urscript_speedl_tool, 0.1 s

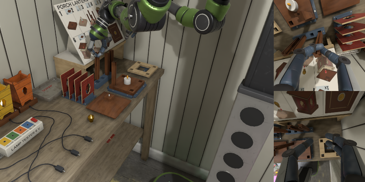R -13 438 1220, -38 91 18, 44 0 90, 32, tips 0 -25 145, 12 24 147, -12 24 147. L -164 481 1046, -10 99 11, -75 0 -66, 0, tips 0 9 143, 12 3 142, -12 -17 147. Base. Camera 668, 3 55 84, 100 -6 0

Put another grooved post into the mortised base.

speedl(in_tool([0.000, 0.000, 0.000, 0.00, 0.00, 0.00]), a=5) # right
rq_move(190) # right
set_thumb([0.000, 0.000, 0.000]) # right
set_index([0.000, 0.000, 0.000]) # right
set_middle([0.000, 0.000, 0.000]) # right
speedl(in_tool([0.014, -0.053, -0.001, 0.06, -0.06, 0.34]), a=5) # left
rq_move(255) # left
set_thumb([0.000, 0.000, 0.000]) # left
set_index([0.000, 0.000, 0.000]) # left
set_middle([0.000, 0.000, 0.000]) # left
set_base([0.000, 0.000, 0.00])
